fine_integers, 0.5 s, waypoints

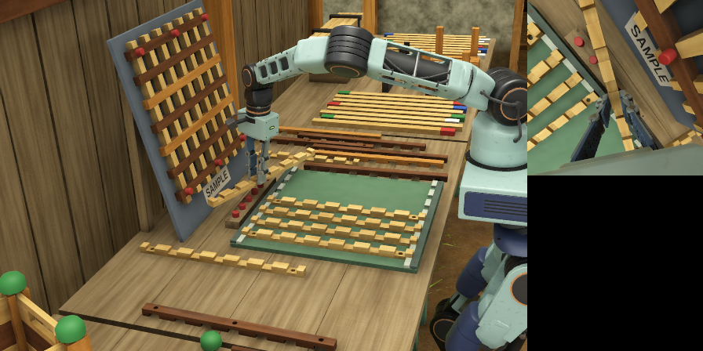R 644 -56 82, 9 -2 -100, 93 -37 9, 21. Base. Camera -4 1531 873, 33 -84 -42, -94 -34 -6
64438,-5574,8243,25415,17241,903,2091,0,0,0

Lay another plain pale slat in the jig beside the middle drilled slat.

55142,-7125,8265,29398,9238,461,1096,-13,15,0
